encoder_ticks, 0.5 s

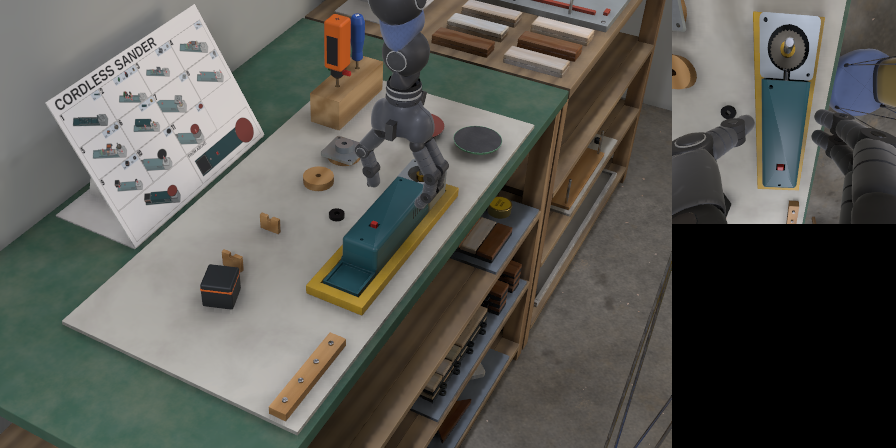R joints 94 41 -125 118 -58 -12 2, 600 -217 111, 0 2 -100, -94 33 1, 78, tips 0 -51 177, 15 50 178, -15 50 178. Torso joints 926. Base. Camera 438 1167 1158, 15 -76 -63, -98 -19 0
3119,2512,621,3394,1388,1912,2073,78,0,-51,177,15,50,178,-15,50,178,926,0,0,2048

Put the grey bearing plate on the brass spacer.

3119,2511,621,3393,1387,1913,2073,107,0,-71,180,15,69,181,-15,69,181,925,0,0,2048
